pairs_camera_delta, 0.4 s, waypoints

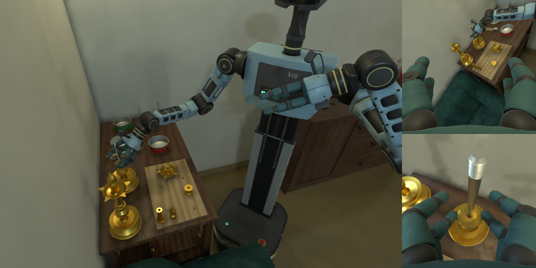R -363 115 1008, -62 79 -3, -65 -49 58, 58, tips 19 -37 131, 19 38 132, -19 28 134, -19 -26 133. L 190 -80 604, -82 25 52, 51 -11 85, 112, tips 19 66 131, 19 -66 131, -19 -66 131, -19 66 131. Base. Camera 867, 2 -80 -60

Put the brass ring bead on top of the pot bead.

R: position x=+2 y=+5 z=+4 rotation rx=-1.2 ry=-1.2 rz=+1.5 grip=-1 thumb thumb_x=+0 thumb_y=+0 thumb_z=+0 index index_x=+0 index_y=+0 index_z=+0 middle middle_x=+0 middle_y=-12 middle_z=-2 ring ring_x=+0 ring_y=+12 ring_z=-3 | L: position x=-1 y=+0 z=+0 rotation rx=+0.0 ry=-0.1 rz=+0.0 | base forward=+1 left=-1 turn_left=+0.0
